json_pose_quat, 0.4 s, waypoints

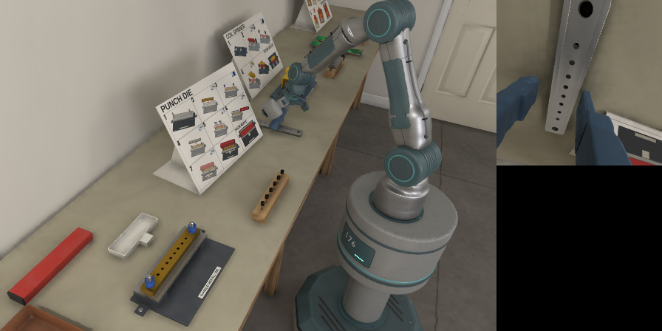R 182 -523 28, 20 -26 -95, 78 63 -1, 53. Base. Camera 940 584 820, -41 -69 -60, -88 47 6
{"arm": {"position": [0.182, -0.523, 0.028], "rotation": [0.147, 0.423, 0.891, -0.074], "gripper": 0.053}, "base": [0.000, 0.000, 0.000]}

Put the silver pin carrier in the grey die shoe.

{"arm": {"position": [0.180, -0.525, 0.015], "rotation": [0.148, 0.423, 0.891, -0.074]}}
